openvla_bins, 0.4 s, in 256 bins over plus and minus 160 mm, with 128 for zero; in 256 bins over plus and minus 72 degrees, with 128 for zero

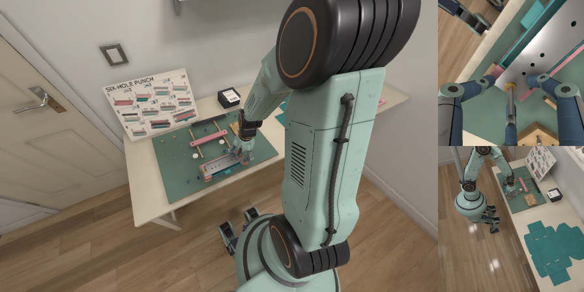R 110 42 732, 0 56 83, -58 -67 45, 55, tips 0 -36 146, 31 17 147, -31 18 146. Base. Head -26 56. Camera 1469, 0 -56 -83

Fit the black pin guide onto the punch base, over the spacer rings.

128 123 121 128 128 128 100 128 128 128 128 128 128 128 128 128 128 128 128 128 128
